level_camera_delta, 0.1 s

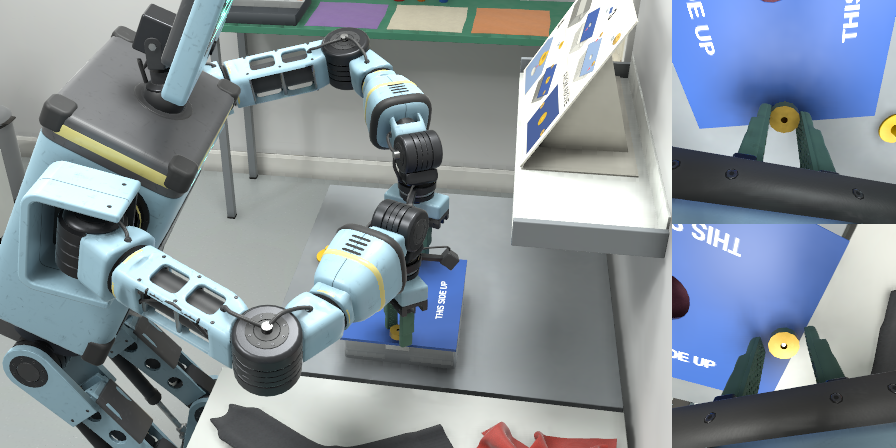R 81 951 1167, 0 100 0, 40 0 -92, 42. L 126 944 1397, 0 100 -1, -87 0 49, 28. Base. Camera 1041, -1 53 85, 100 2 0

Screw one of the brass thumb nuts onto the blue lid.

R500500500500451500500 L500500500500500500494 B500500500
